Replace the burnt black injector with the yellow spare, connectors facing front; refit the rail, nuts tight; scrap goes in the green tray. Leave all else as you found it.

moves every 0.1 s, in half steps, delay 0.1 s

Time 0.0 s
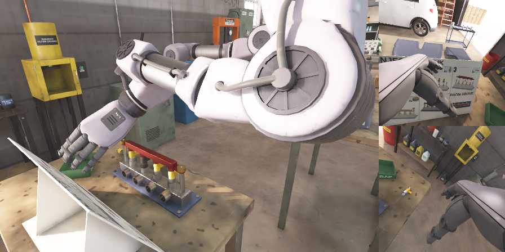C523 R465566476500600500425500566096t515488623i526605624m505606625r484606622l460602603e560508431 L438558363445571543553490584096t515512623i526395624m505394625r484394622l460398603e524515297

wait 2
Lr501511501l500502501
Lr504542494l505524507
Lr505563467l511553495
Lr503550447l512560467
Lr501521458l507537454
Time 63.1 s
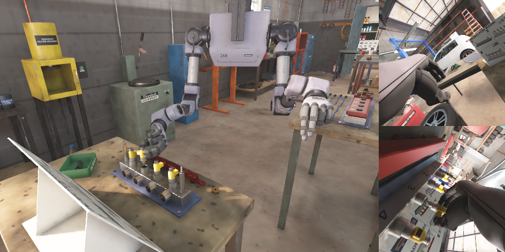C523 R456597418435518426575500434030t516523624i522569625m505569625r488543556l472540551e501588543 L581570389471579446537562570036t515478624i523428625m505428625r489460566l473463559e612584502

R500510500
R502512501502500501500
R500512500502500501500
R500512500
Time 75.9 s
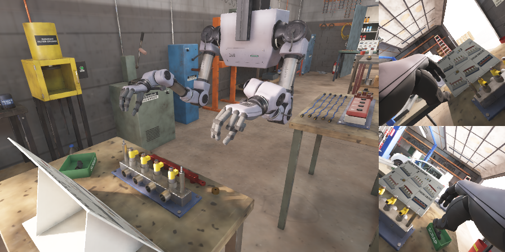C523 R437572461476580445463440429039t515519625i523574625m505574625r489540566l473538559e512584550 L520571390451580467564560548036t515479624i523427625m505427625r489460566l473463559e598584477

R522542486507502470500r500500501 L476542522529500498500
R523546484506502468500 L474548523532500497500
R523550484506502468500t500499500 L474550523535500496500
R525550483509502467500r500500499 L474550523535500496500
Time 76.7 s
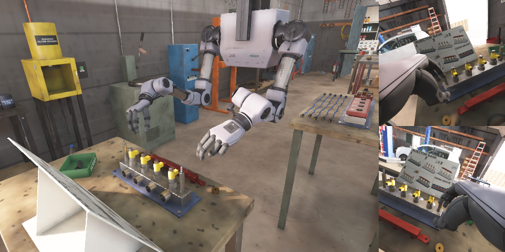C523 R448592454514588454440471425038t515520625i523573625m505573625r489540566l473538559e514582544 L510592401453588507566529570037t515479624i523427625m505427625r489460566l473463559e590582479

R524552482509502467500 L472550522534500498500
R525550483506502468500 L474550523534500498500
R525548485505502469500 L476550522532500497500
R518538489506500474500 L481538518525500498500
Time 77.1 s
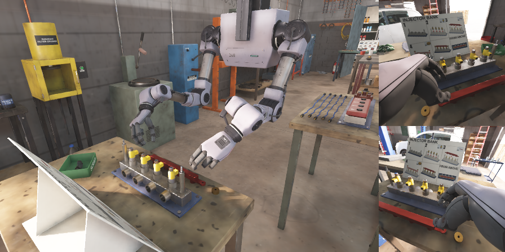C523 R454602451535584459434490425038t515520625i523573625m505573625r489540566l473538559e513581542 L504602407455584529566509574037t515479624i523427625m505427625r489460566l473463559e587581477

R513528491505500480500 L485528513519502498500
R507516494 L492516507
L499504502503500499500
hold
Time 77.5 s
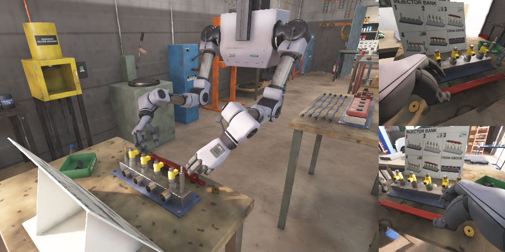C523 R457607449544581461434500425038t515520625i523573625m505573625r489540566l473538559e512580540 L501607410456581539567500574037t515479624i523427625m505427625r489460566l473463559e585579475

hold
R503514499 L497516503
R507530494 L493530506
R510540493 L491540509
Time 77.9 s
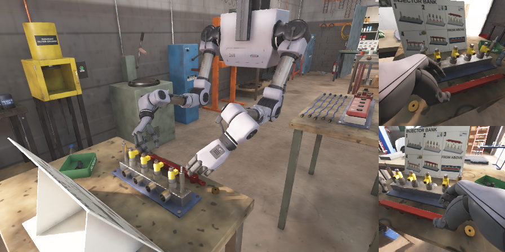C523 R458609449544581461434500425038t515520625i523573625m505573625r489540566l473538559e512580540 L501609410456581539567500575037t515479624i523427625m505427625r489460566l473463559e585579476

R508540493t500502500i500499500m500498500 L491540509i500501500m500501500
R508540493t500506500i500496500m500495500 L491540509t500496500i500504500m500505500
R507534494500500500500m500495500 L492532507i500504500
R505520498t500505500i500496500m500495500 L496520505i500505500m500505500
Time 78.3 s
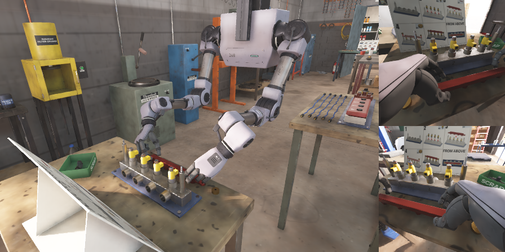C523 R459618447544581461434500425031t515524625i523571625m505570625r489540566l473538559e513580540 L499618412456581539567500575033t515477624i523429625m505430625r489460566l473463559e584580477

Rt500505500i500496500m500495500 Lt500497500i500505500m500505500
R500500500t500505500i500496500m500495500 Li500504500m500505500
Rt500505500i500496500m500495500 Lt500497500i500505500m500505500
Rt500500499i500496500m500495500 Li500505500m500505500
